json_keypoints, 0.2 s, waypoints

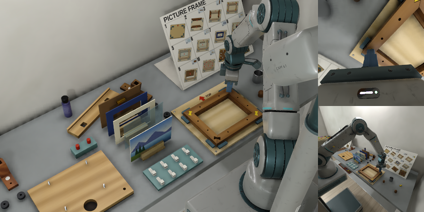R 511 -276 42, 0 0 -100, -71 70 0, 0. Base. Camera -302 643 1224, 55 -40 -73, -58 -81 0
{"arm": {"points": [510.6, -275.7, 161.6, 517.8, -282.7, 41.7, 503.5, -268.7, 41.6]}, "base": [0.0, 0.0, 0.000]}

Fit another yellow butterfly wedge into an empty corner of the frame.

{"arm": {"points": [510.3, -278.0, 167.5, 525.6, -293.2, 47.5, 495.2, -262.9, 47.5]}, "base": [0.2, 0.0, 0.000]}
